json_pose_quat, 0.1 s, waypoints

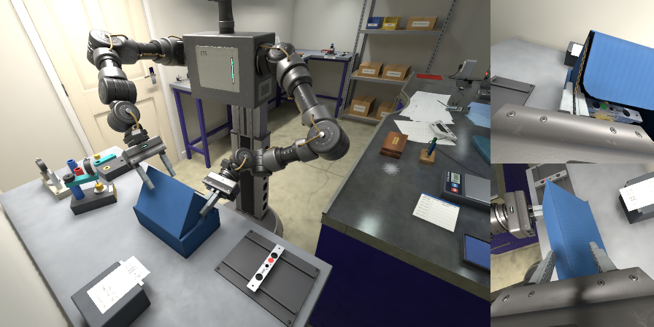R 596 117 177, 7 57 -82, 99 -16 -3, 64. L 587 260 108, 94 -6 -33, -6 -100 1, 2. Base. Camera 919 635 597, -69 -45 -56, -53 85 -3
{"right": {"position": [0.596, 0.117, 0.177], "rotation": [0.206, -0.730, -0.613, -0.220], "gripper": 0.064}, "left": {"position": [0.587, 0.260, 0.108], "rotation": [0.023, 0.814, -0.021, 0.580], "gripper": 0.002}, "base": [0.000, 0.000, 0.000]}

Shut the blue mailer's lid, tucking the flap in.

{"right": {"position": [0.597, 0.117, 0.176], "rotation": [0.202, -0.731, -0.613, -0.222], "gripper": 0.044}, "left": {"rotation": [0.023, 0.817, -0.020, 0.576], "gripper": 0.020}}
